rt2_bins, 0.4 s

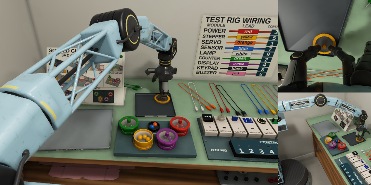R 935 -292 44, 0 0 -100, 98 20 0, 22, tips 0 -23 176, 30 124 157, 0 22 178, -30 125 157. Camera -47 -240 679, 84 7 -54, 9 -100 1

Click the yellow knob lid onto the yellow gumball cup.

0 128 128 124 128 128 128 255 128 134 128 128 128 128 128 122 128 128 128 128
